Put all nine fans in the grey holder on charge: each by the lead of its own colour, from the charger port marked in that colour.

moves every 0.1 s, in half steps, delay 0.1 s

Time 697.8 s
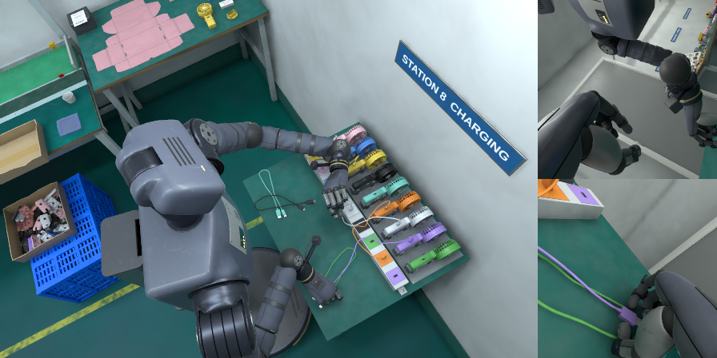C562 R506806294510599492577488437013t519528606i517566608m507544574r490541566l479540559e450758240 L518757345521545413551571549008t515469624i515436625m507456574r490460566l479461560e448741414

Rt498500501
hold
hold
Rt499505500i501495500
R499504497
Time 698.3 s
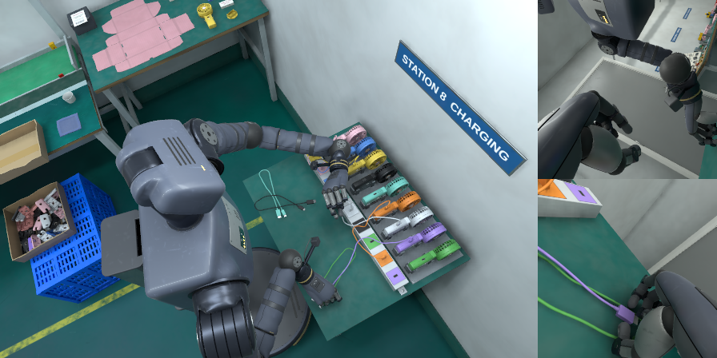C562 R506806293510599493577488437012t518528606i518566608m507544574r490541566l479540559e449758239 L518757345521545413551571549008t515469624i515436625m507456574r490460566l479461560e448741414

Ri500495500
Ri500495500
Ri500495500
Rt499500500i500499500
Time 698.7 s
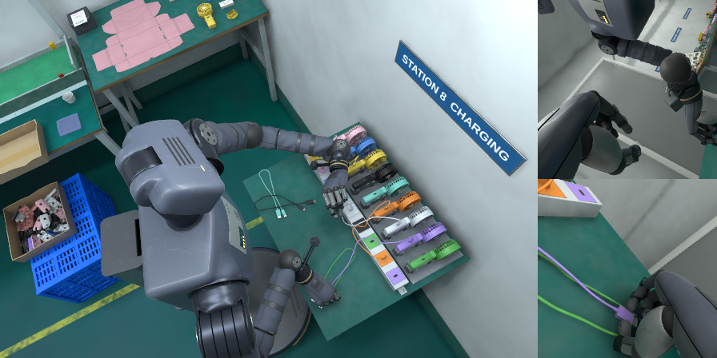C562 R506806293510599493577488437005t518531607i518560608m507544574r490541566l479540559e449758239 L518757345521545413551571549008t515469624i515436625m507456574r490460566l479461560e448741414

Rt500502499i501497499
Rt500505498i501495498m500500497r500500497l500500498
Rt500507497i501493497
Rm500500497r500500497l501500497
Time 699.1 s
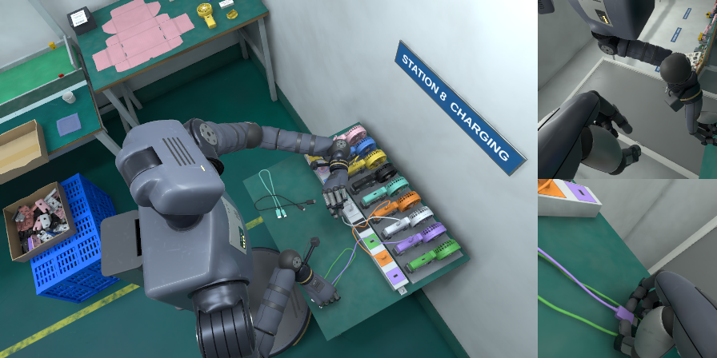C562 R506806293510599492577488437005t518532606i518559608m507544572r490541564l479540558e449758238 L518757345521545413551571549008t515469624i515436625m507456574r490460566l479461560e448741414

Rm500500497r500500497
Rm500500497l501501498
Ri501492497m500500497r500500497l500500498
hold
R501500498t501508496i502491496m500500497r500501497l500500498 L501500498
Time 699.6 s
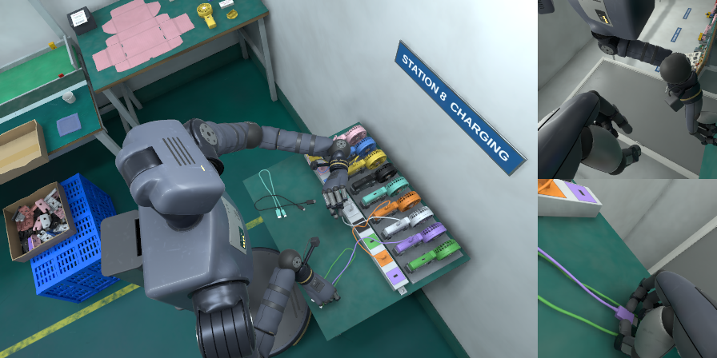C562 R506806293510599493577488437004t518532607i518559608m507544568r490541560l479540555e449758238 L518757345521545413551571549008t515469624i515436625m507456574r490460566l479461560e448741414

R502488501t501513493i503486492m500500497l500501498e489500506 L503506488503498503500
R505470504500498500500t501516491i503484490e480500511 L504512476508496506500
R507456514509492495500t501517491m500501498r499501498l500501498e486498498 L504514469512494507500
R512452518518486488500 L503512471514492508500
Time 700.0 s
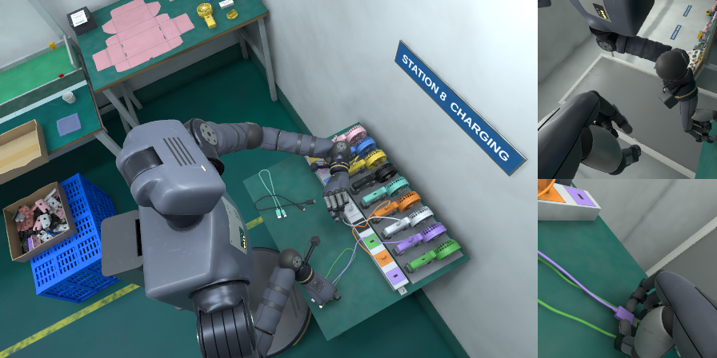C562 R506803293509599493577488438004t518532607i519559608m507544564r490541558l479541553e447758240 L518759342521548415548571551008t515469624i515436625m507456574r490460566l479461560e449741413

R515460521521484485500i502484490r500501499l500501499 L505510472514492508500
R516468524524482484500 L505512472513492510500
R516474524525480482500 L505512472513490510500
R516476524525480482500 L505514472514492508500
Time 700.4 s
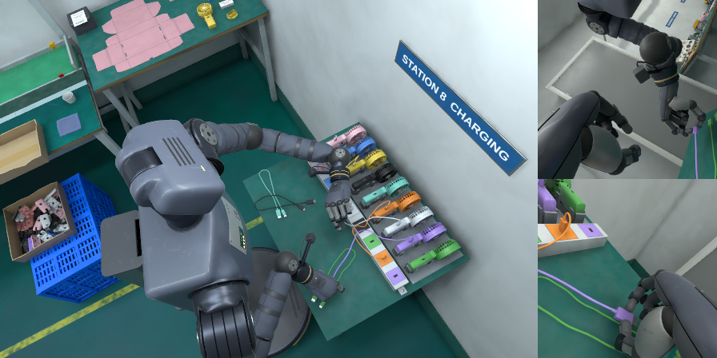C562 R510794299519598509583489445005t517532607i519559609m507545563r490542556l478542551e447756234 L519762336522558421540568561008t515469624i515436625m507456574r490460566l479461560e449741413

R513478525524480484500 L505516472512494507500
R513482525524480484500 L508518471508494506500
R516484524525480482500 L506518474506496502500
R516484524527480483500 L505518478
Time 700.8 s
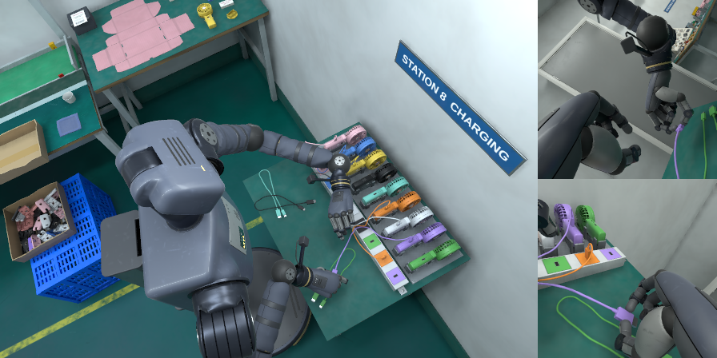C562 R513789305528591530589487456005t517532607i518559609m507545563r490542556l478542551e448753226 L521766330522566428533565569008t515469624i515436625m507456574r490460566l479461560e450742411

R514484523526480485500e520484463 L504516480
R513486525524480484500e523484466 L502514484
R513486525525480482500 L503508493
R511486524525480482500
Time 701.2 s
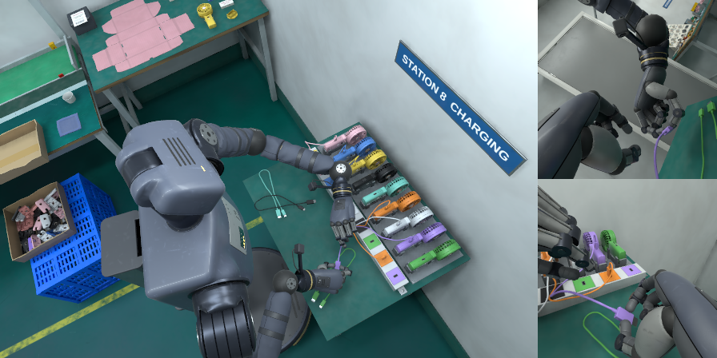C562 R516785311533579551593483467005t517532607i518559609m507545563r490542556l478542551e452750218 L522769326523566429533564570008t515469624i515436625m507456574r490460566l479461560e451744408

R510486524524482484500
R508486523521484487500
R505490515512490492500
hold
